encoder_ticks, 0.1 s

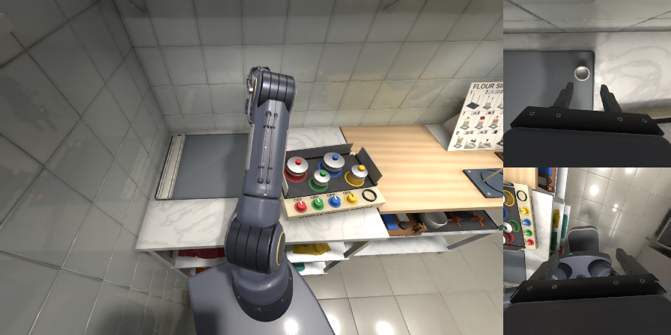R joints -33 16 10 68 -18 109 39, 369 -79 463, 0 0 -100, 0 -100 0, 110. L joints 49 40 -29 56 12 69 -7, 297 720 113, 0 -1 -100, 90 -43 0, 51. Torso joints 531. Base. Head 68 52. Camera 0 72 718, 23 57 -79, 93 -38 0
1676,2229,2166,2826,1839,3290,2491,110,2604,2503,1714,2683,2189,2836,1970,51,531,0,0,2048,2821,2641

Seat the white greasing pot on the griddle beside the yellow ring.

1677,2229,2166,2826,1839,3289,2491,110,2635,2543,1725,2678,2203,2797,1950,51,531,0,0,2048,2820,2640
